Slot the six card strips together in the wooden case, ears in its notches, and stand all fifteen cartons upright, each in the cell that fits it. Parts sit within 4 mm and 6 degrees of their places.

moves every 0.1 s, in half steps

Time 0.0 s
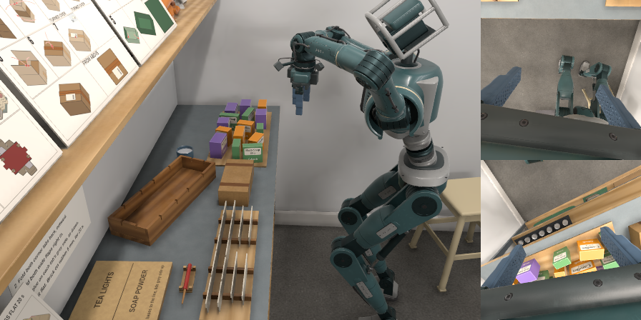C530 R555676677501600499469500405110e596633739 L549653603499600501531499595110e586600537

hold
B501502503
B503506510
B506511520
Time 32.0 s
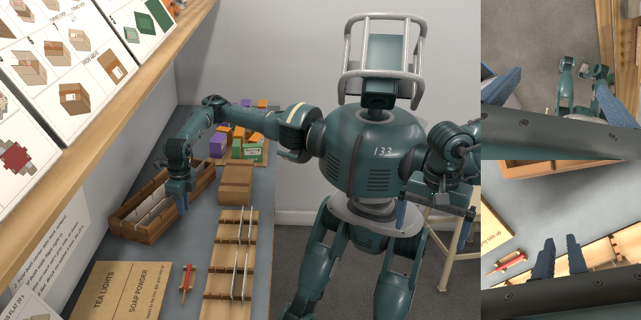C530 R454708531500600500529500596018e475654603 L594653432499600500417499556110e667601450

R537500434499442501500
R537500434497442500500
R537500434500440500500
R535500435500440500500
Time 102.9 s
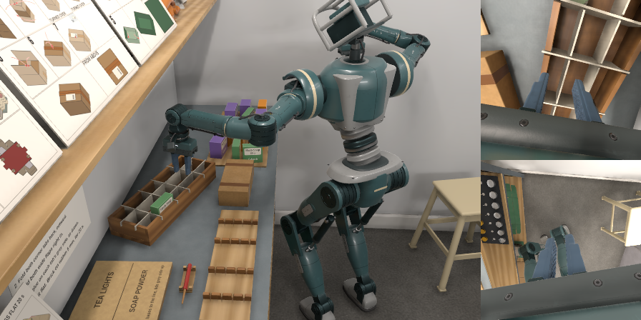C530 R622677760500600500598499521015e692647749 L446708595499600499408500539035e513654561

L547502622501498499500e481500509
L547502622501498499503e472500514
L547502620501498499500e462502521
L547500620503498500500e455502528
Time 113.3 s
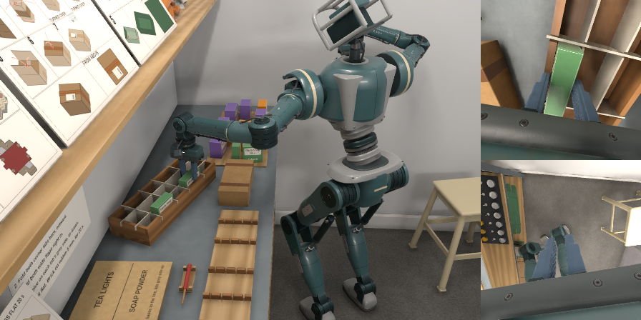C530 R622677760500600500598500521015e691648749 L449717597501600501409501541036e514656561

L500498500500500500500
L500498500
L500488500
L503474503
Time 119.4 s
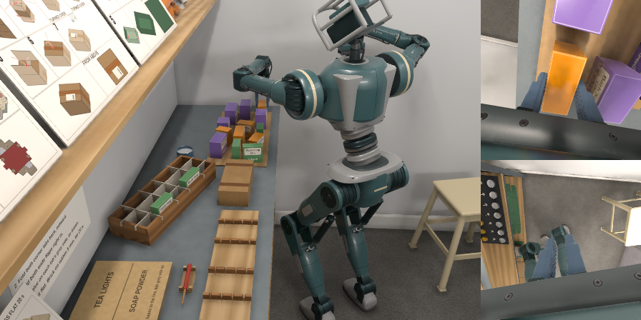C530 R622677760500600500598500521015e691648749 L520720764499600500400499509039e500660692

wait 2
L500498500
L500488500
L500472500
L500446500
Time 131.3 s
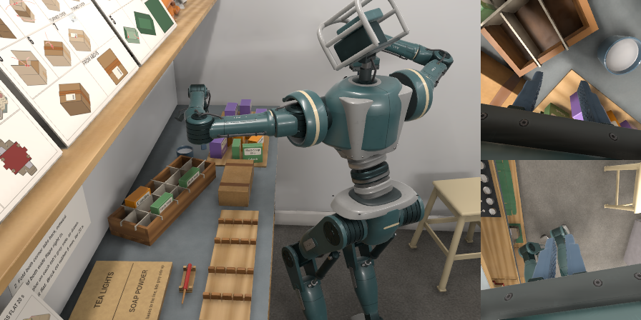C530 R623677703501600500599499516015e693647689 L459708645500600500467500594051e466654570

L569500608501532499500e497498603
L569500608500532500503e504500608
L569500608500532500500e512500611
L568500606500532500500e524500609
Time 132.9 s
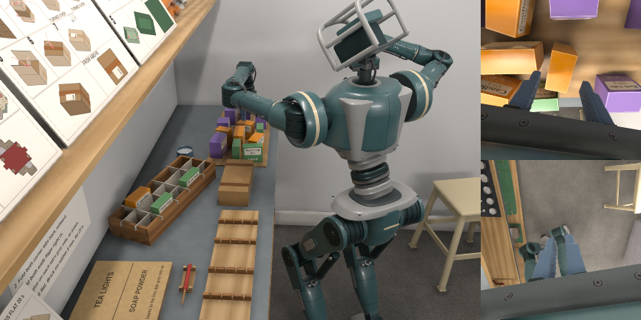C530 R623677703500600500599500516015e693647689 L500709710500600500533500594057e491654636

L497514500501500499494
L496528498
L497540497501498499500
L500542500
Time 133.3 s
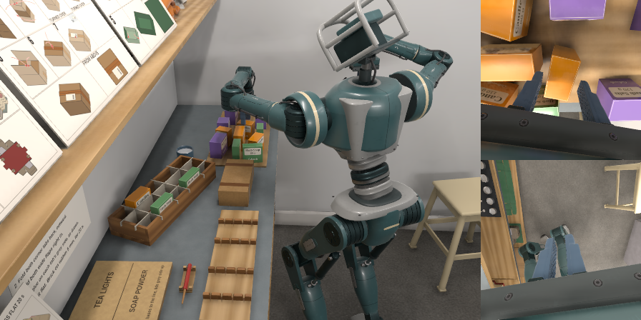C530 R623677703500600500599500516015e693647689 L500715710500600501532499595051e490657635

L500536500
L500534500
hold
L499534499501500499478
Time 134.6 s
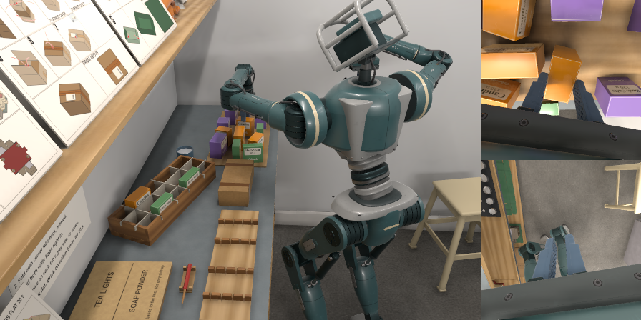C530 R623677703500600500599499516015e692647689 L500709710501600500532500595038e490654635

L483404475500492500500
L460434445500480500500
L443466414499470499500
L431488395499464499500
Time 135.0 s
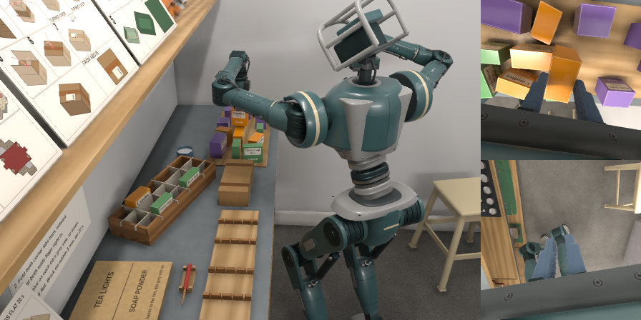C530 R623677703500600500599500516015e693647689 L492694699500600501519499598038e481648624

L428496392499464499500
L427500391500464500500
L427502391500462500500
L427502391499462499500
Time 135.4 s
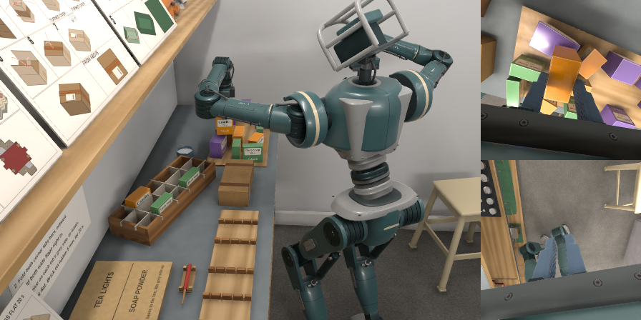C530 R623677703500600500599500516015e693647689 L477694675500600501492499600038e469649601

L428502392499462499500
L428500392499462499500
L427500394497464500500
L427500394499464501500
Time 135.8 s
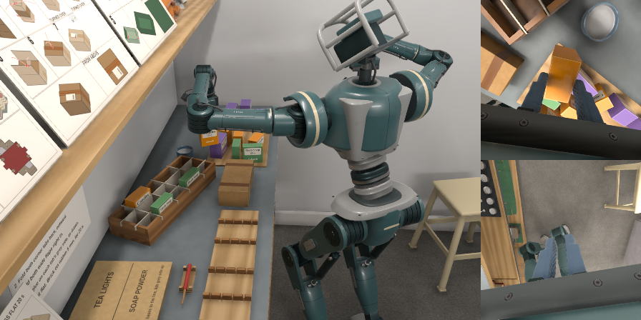C530 R623677703500600500599500516015e693647689 L461694652501600501465500594038e465651578

L428500392500462500500
L428500392500462500500
L427500394499464499500
L428500395499464499500
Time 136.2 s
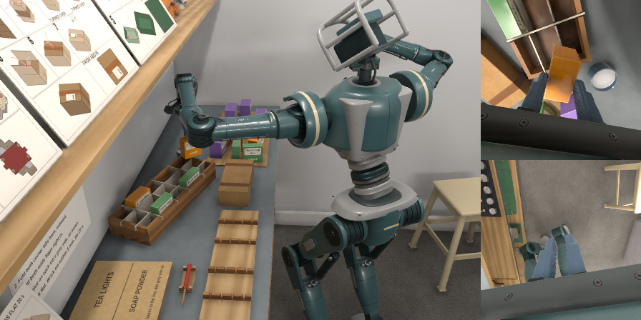C530 R623677703500600500599500516015e693647689 L446694629501600501441500580038e468653558

L430500394500464500500
L428500392499464501500
L427500394499464501500
L431500398499464501500
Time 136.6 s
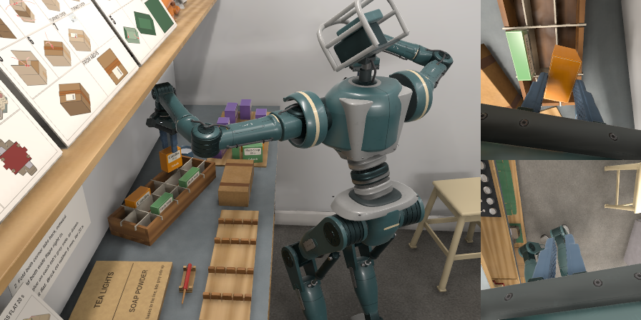C530 R623677703500600500599500516015e693647689 L430694606501600501421500562038e473654546

L436500407500466500500
Re501500501 L448504423500472500500e509508483
L459508440499480501500
L473510462499488501500
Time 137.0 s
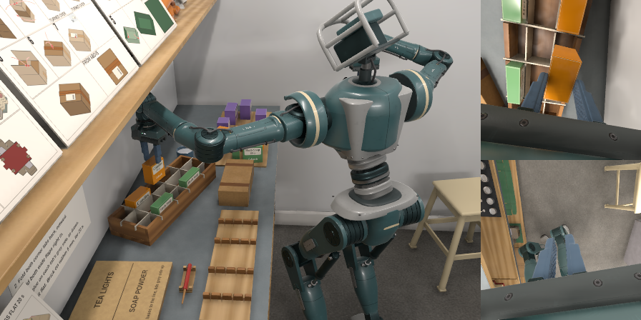C530 R623677703500600500599500516015e693647689 L419695589501600502410500544038e475655541

L487512480500494500500
L496508493500498500500
hold
hold
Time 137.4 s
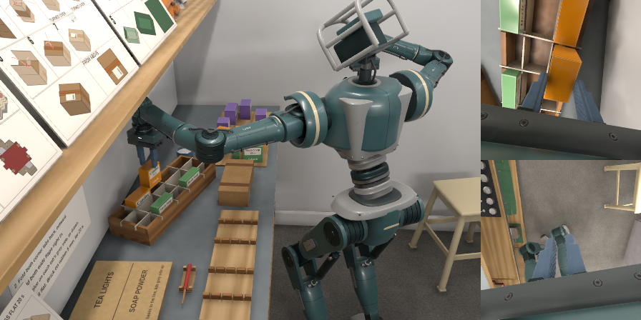C530 R623677703500600500599499516015e693647689 L417697586501600501409500541038e475655540

hold
hold
hold
L500500503
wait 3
L504506502499500501500
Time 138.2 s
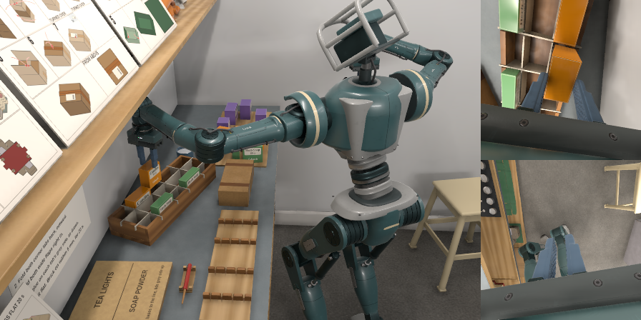C530 R623677703500600500599500516015e693647689 L417697587501600501409500541038e475655541

L506514500497498500500
L503518500
L501518499
L501514501
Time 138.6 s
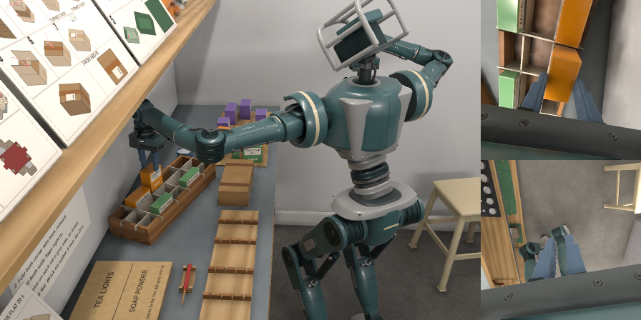C530 R623677703500600500599499516015e693647689 L418701587501600500409501541038e475655540

L500510500
L500506500
hold
hold
hold
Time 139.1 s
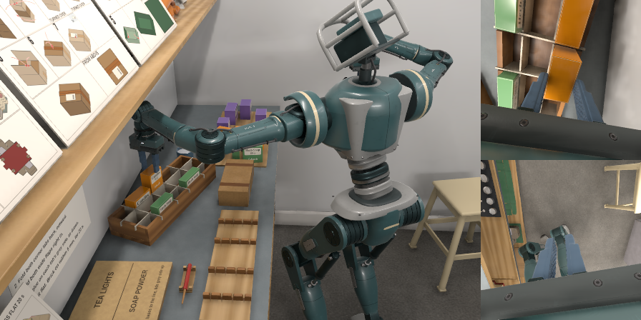C530 R623677703500600500599500516015e693647689 L418702587501600500409501541038e475655540

L500508500
L500518500
L500530500
L500536500
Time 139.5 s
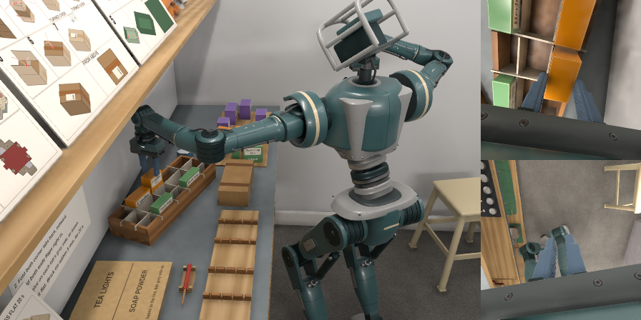C530 R623677703500600500599500516015e693647689 L418707587501600500409501541038e476655540

L501534499
L501528499
L500520500
L501512501
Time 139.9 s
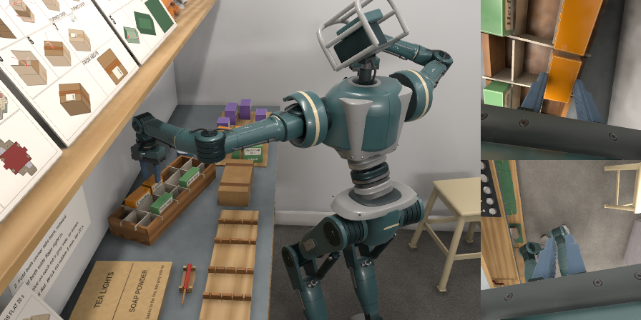C530 R623677703500600500599500516015e693647689 L418713587501600500409501540038e476655540

hold
L500500500500500500510
L500500500500500500507
hold
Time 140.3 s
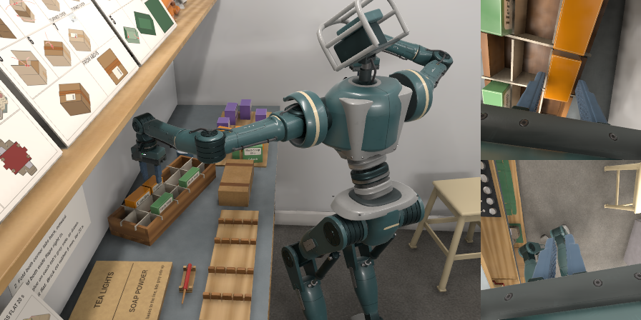C530 R623677703500600500599500516015e693647689 L418713587501600500409501541045e476655540

L500500500
L500498500
L503486503
L508476509
L527476532500498500500
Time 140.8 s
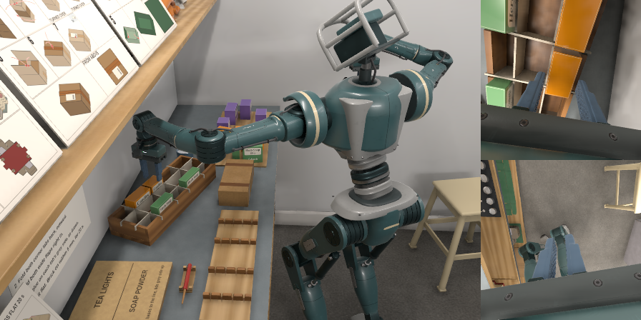C530 R623677703500600500599500516015e693647689 L419710588501600500409501540045e476655539

L550482557500494500500
L569490581500492500500
L580496593500490500500
L585500598500490500500
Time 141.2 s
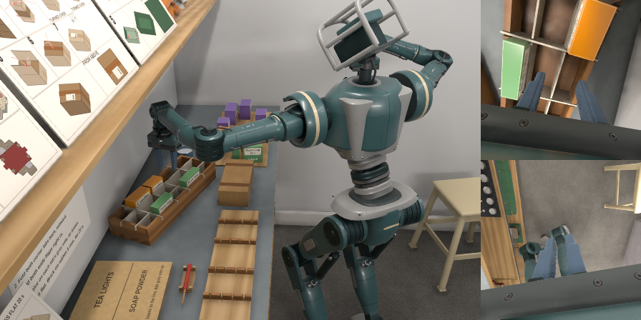C530 R623677703500600500599499516015e693647689 L432708603500600500406500535045e474655542

L585500598500490500500
L586500597501490499500
L586500597501490499500
L585502598501492499500
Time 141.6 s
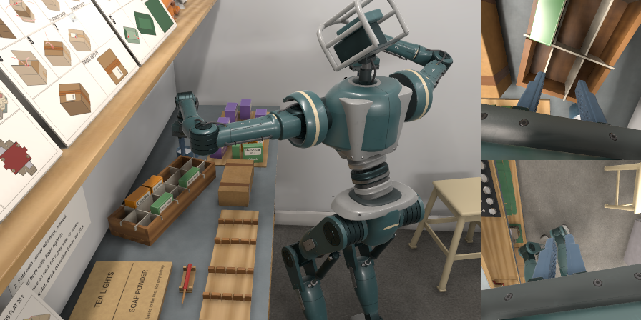C530 R623677703500600500599499516015e693647689 L450708624500600500404500528045e470654552

Re501500499 L585502598500492500500e478494580
L585500598500490500500e482490590
L585498598501490499500e486490594
L584500597501490499500
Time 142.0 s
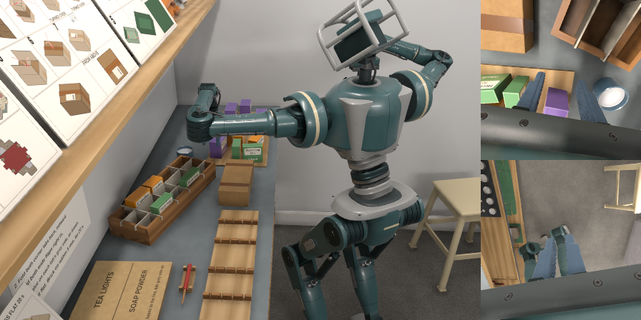C530 R623677703500600500599499516015e693647689 L469708646500600500402500522045e466653571

L584500597500490500500
L585500598500490500500
L586500597501490499500
L584500597503490500500
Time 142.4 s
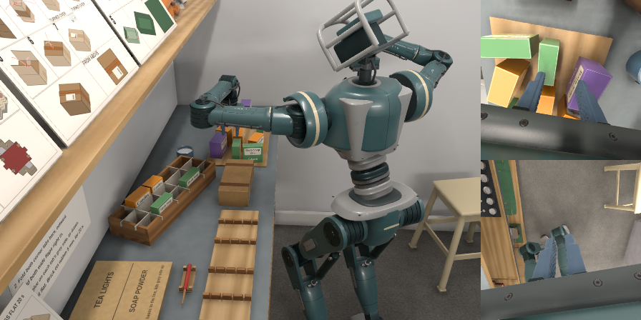C530 R623677703500600500599499516015e692647689 L487708667500600499401500515045e467652595

L584500597501490501500e536490613
L585500598500490500500
L584500597501490499500
L574502587503492500500
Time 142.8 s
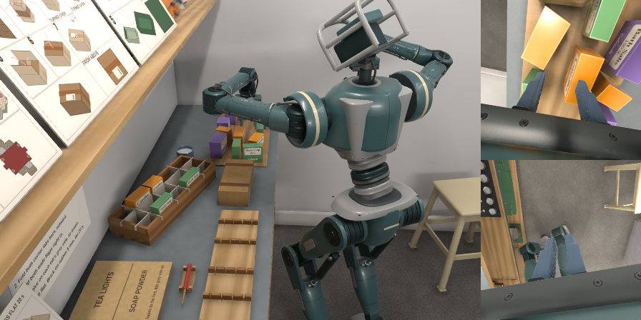C530 R623677703501600500599499516015e692647689 L505708688500600499400500507045e477651619

L563502575501494501500
L546504553500496500500
L527506532501496499500
L509504513
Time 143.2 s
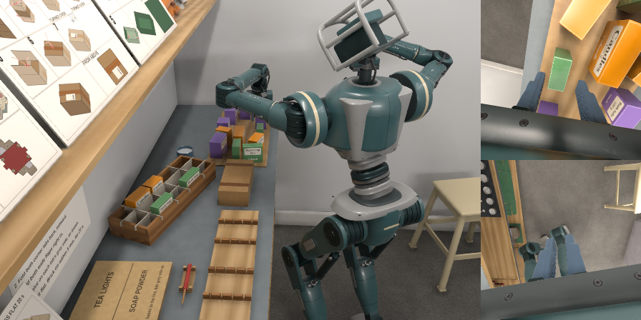C530 R623677703500600500599499516015e692647689 L515709700500600499400500503045e486652631

hold
hold
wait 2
L499502499
hold
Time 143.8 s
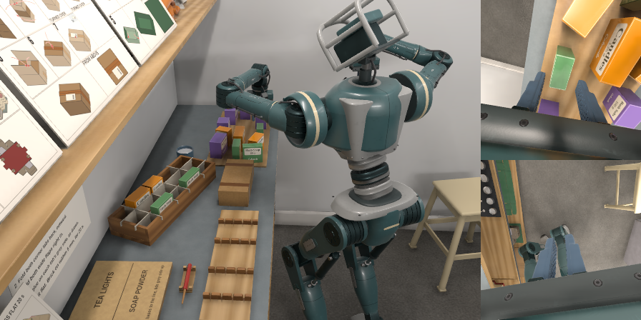C530 R623677703500600500599500516015e692647689 L516709700500600500400500503045e486652631

hold
hold
L500512500500502500496
L499528499
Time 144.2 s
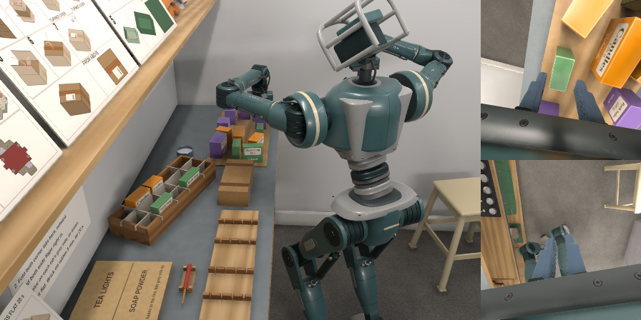C530 R623677703500600500599500516015e693647689 L515711700500600500400500504041e486653631

L499542499
L499544501
L500536500
L501522501501500501500
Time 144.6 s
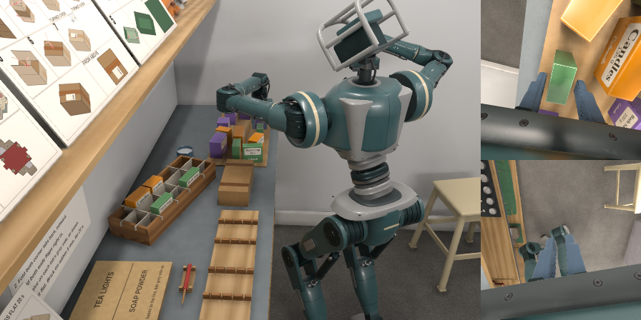C530 R623677703500600500599500516015e693647689 L515719700500600500400500504041e486657631

hold
L500502500500500500478
hold
hold
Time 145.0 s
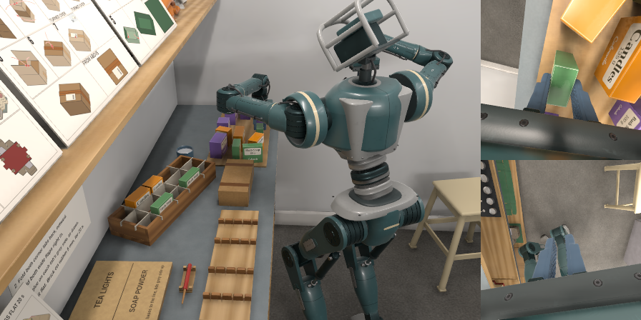C530 R623677703500600500599500516015e693647689 L515720700500600500400500504029e486657631

hold
L500498500
L500488500
L500470500
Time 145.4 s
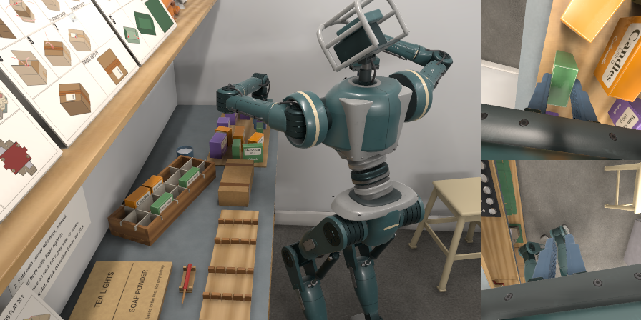C530 R623677703500600500599499516015e692647689 L515718700500600500400500504028e486657631

L500444500
L499422499
L495408491500496500500
L487408477500488500500
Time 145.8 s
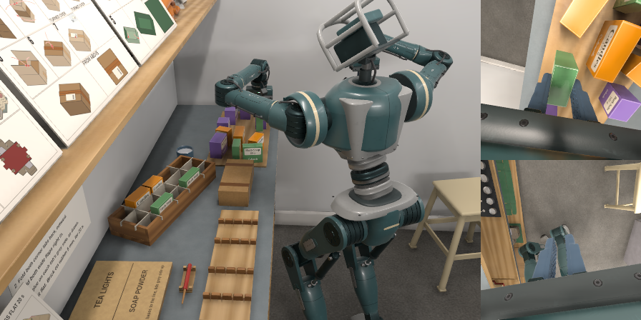C530 R623677703500600500599500516015e692647689 L515701699500600501400500501028e485650630

L467432443499472501500
L450462413500458500500
L439486395500450500500e437492395
L437496390499446499500e444496389
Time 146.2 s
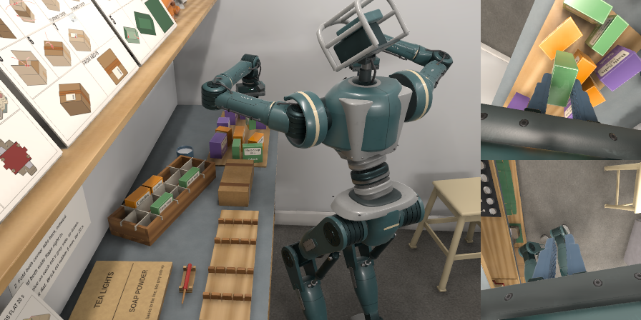C530 R623677703500600500599500516015e693647689 L504694680499600501404500471028e475646614

L435500388499444499500e453502383
L435502388499444499500
L435502388497446500500
L435500388497446500500
